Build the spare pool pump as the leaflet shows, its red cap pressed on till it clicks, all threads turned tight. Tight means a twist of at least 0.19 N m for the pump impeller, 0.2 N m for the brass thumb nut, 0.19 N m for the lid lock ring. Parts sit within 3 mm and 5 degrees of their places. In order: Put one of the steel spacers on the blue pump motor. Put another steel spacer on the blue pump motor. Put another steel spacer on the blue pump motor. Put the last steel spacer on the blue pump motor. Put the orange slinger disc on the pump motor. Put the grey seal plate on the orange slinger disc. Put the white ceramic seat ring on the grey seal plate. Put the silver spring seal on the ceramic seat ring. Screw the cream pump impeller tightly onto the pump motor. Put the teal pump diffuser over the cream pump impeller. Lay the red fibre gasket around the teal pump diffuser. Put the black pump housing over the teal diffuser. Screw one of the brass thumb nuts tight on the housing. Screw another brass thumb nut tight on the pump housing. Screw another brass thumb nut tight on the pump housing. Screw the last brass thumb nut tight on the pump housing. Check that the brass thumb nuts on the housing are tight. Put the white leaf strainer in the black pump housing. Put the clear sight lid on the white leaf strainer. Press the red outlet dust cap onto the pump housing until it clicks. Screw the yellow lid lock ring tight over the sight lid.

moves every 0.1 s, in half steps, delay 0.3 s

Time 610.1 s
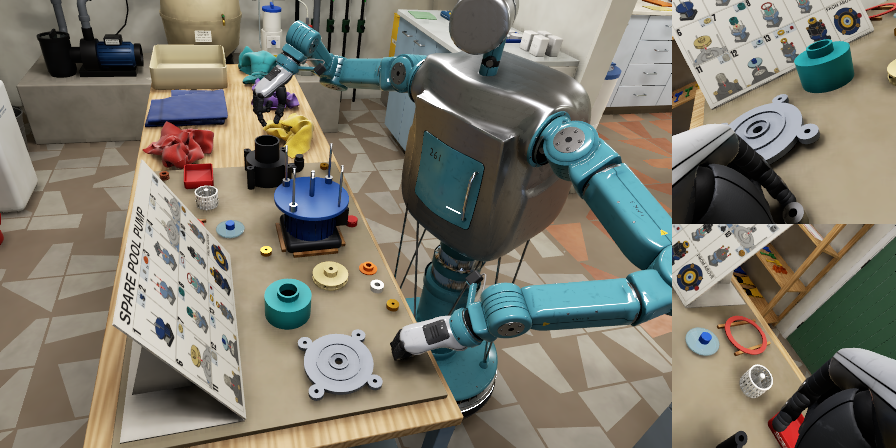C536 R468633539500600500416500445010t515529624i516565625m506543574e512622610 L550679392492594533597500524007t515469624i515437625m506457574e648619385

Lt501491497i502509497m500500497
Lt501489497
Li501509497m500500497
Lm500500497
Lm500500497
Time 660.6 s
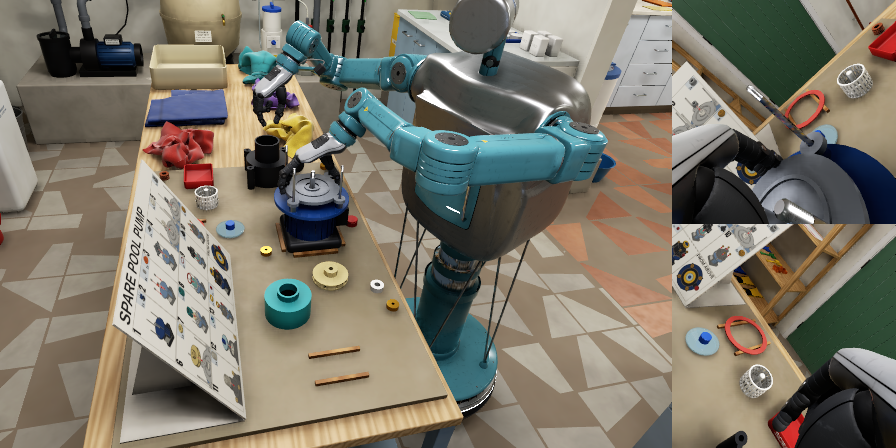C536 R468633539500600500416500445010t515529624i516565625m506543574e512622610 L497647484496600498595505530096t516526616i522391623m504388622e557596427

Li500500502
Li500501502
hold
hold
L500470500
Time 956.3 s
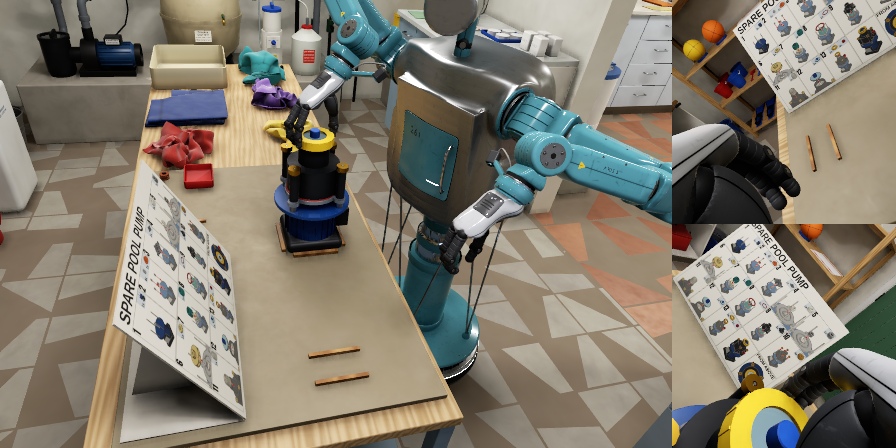C536 R499615482499600500416499445076t514499625i524591625m506591625e502547565 L568633406500600500583500555031t515476624i524430626m506430625e659602421

R500500500500500500500t508528500e501498501
hold
hold
hold
hold
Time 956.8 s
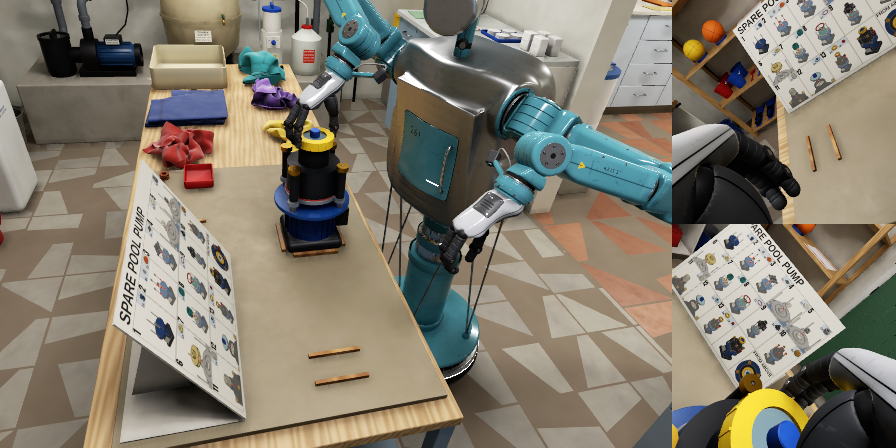C536 R499615482499600500416499446076t514499625i524590625m506591625e502547564 L568633406500600500583500555031t515476624i524430626m506430625e659602422

Rt506524500i498488500m499488499
Rt503510501i499495500m500495500
Rt500499500i500501500m500501500
Rt500499500i500501500m500501500
Rt500499500i500502500m500502500
Rt501498500i500502500m500502500
Rt501496500i500505500m500505500
Rt501494500i500508500m500508500
Rt501497500i499506500
Ri499503500
hold
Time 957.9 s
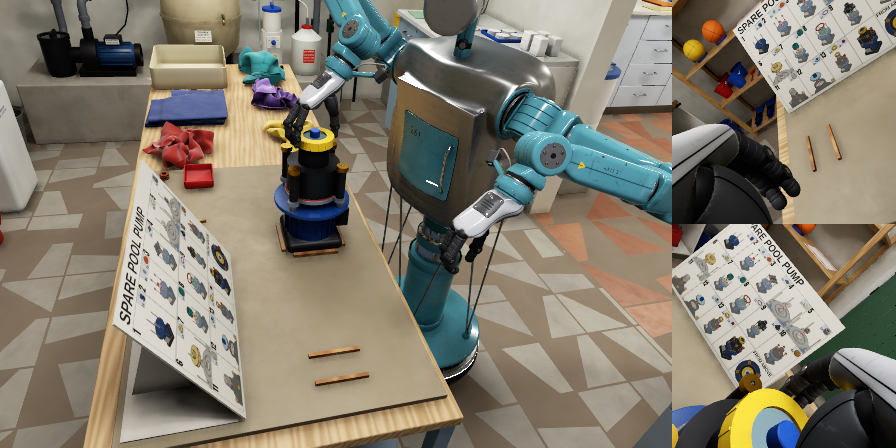C536 R499615482499600500415499447085t514495624i524595625m507595625e502547564 L568633406500600500583500555031t515476624i524430626m506430625e659602421

hold
R499476507500498500500
R495452520500496500500
R488446557500486500500
R481456594500474500500
R478464613500468500500
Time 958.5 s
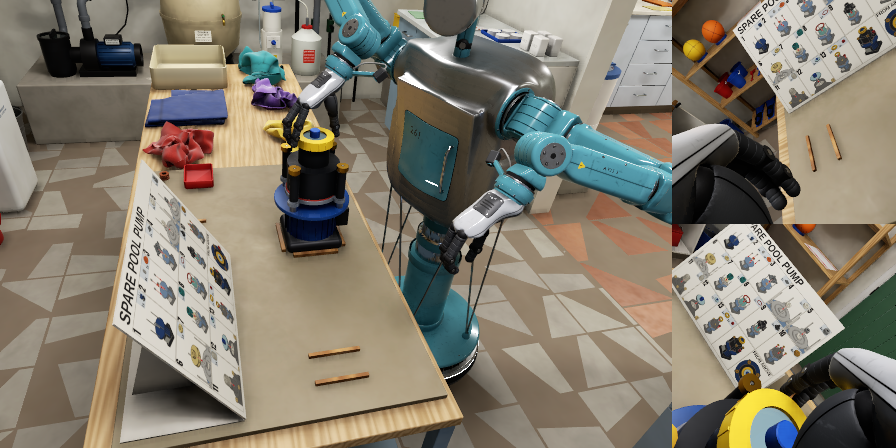C536 R499613483499600500415499447094t515492624i524601625m507601625e502547565 L567633406500600500583500555031t515476624i524430626m506430625e659602421

R478470610501470499500e466546634
R482476587501476499500e474548604
R487486561501484499500e484540570
R494492533501492501500e493522534
hold
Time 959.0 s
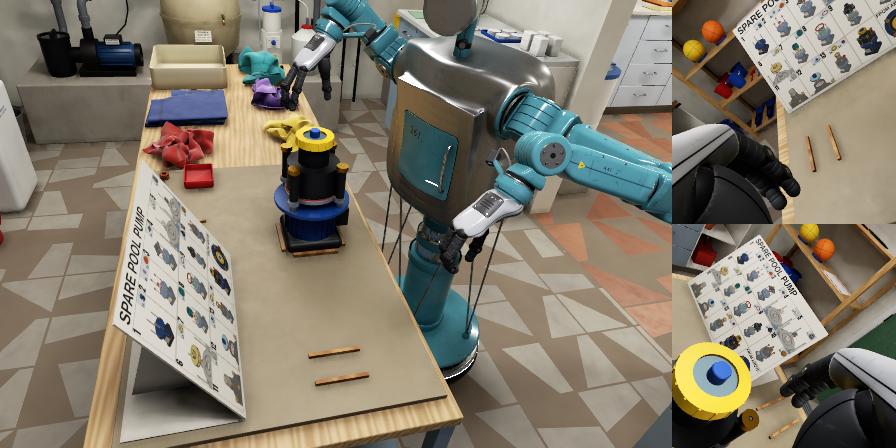C536 R494601508499600499430499428094t515492624i524601625m507601625e494553600 L568633406500600500583500555031t515476624i524430626m506430625e659602422

hold
hold
hold
hold
hold
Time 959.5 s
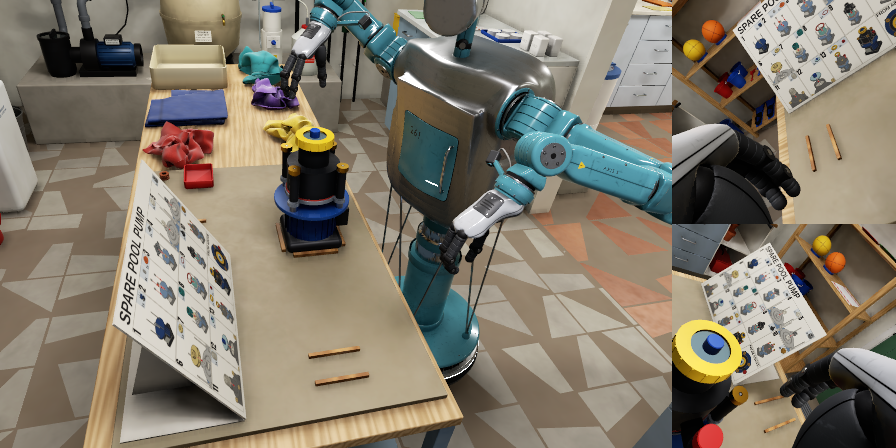C536 R493599514499600499434499425094t515492624i524601625m507601625e493556605 L568633406500600500583500555031t515476624i524430626m506430625e659602421

hold
hold
hold
hold
hold
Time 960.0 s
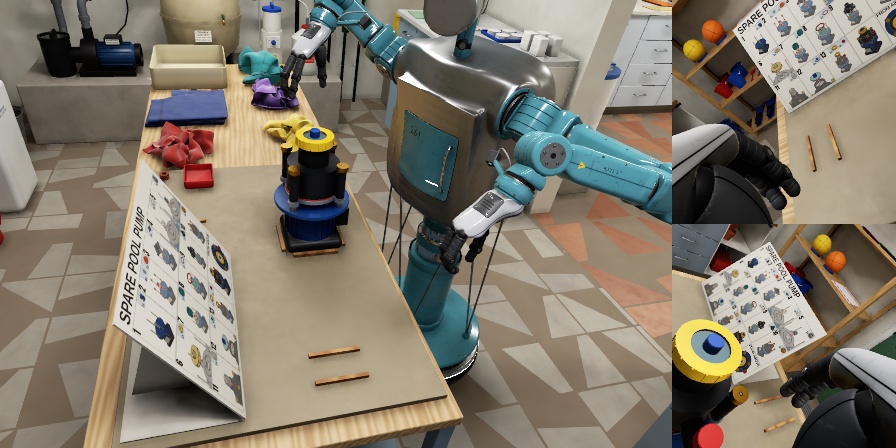C536 R493599514499600500434499425094t515492624i524601625m507601625e493556605 L568633406500600500583500555031t515476624i524430626m506430625e659602421

hold
hold
hold
hold
hold
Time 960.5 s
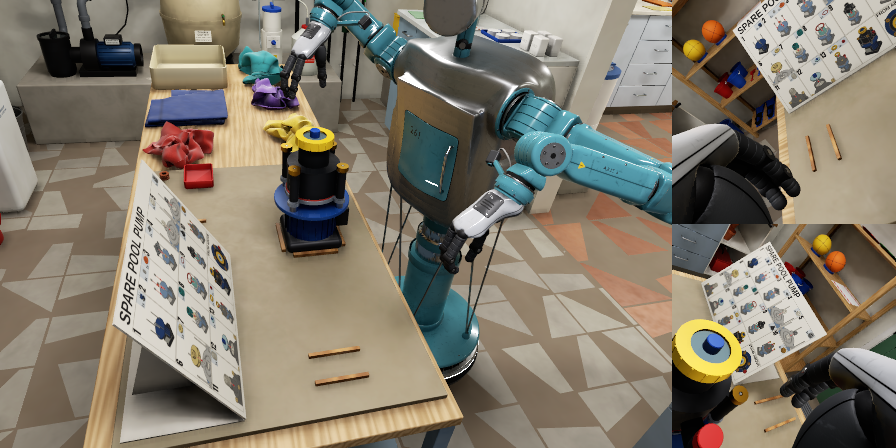C536 R493599514499600500434499425094t515492624i524601625m507601625e493556605 L568633406500600500583500555031t515476624i524430626m506430625e659602421

done
